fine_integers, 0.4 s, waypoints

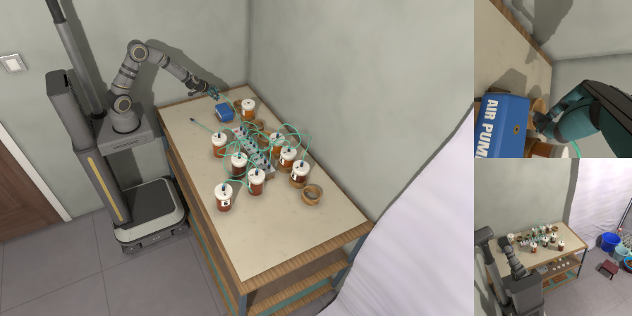R 593 17 142, 42 -35 -83, 70 71 6, 2, tips 16 29 105, 13 50 107, 5 37 53. Base. Camera 58 -1353 1187, 30 61 -73, 90 -43 0
59306,1677,14182,10010,23683,-2265,169,1575,2928,10502,1290,4972,10662,540,3744,5278,0,0,0

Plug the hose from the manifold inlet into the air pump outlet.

61768,-277,12469,8227,21383,-3110,0,1584,4833,9801,1595,3068,9962,538,3747,5270,4,-1,0
